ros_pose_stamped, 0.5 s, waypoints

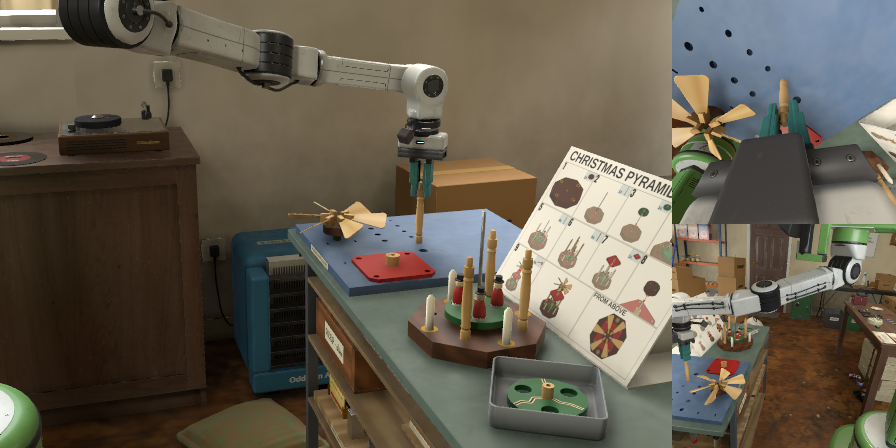R 837 405 135, 0 0 -100, 96 -28 0, 15. Base. Camera 752 -1243 571, -5 95 -30, 100 6 1
pose: {position: {x: 0.8372, y: 0.4053, z: 0.1348}, orientation: {x: -0.800, y: -0.600, z: 0.001, w: 0.001}}
gripper: {position: 0.0149}
base: {forward: 0.0000, left: 0.0000, turn_left: 0.000}

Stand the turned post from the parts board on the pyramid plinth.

pose: {position: {x: 0.8372, y: 0.3977, z: 0.1625}, orientation: {x: -0.805, y: -0.593, z: 0.001, w: 0.001}}
gripper: {position: 0.0003}
base: {forward: 0.0002, left: 0.0001, turn_left: 0.000}
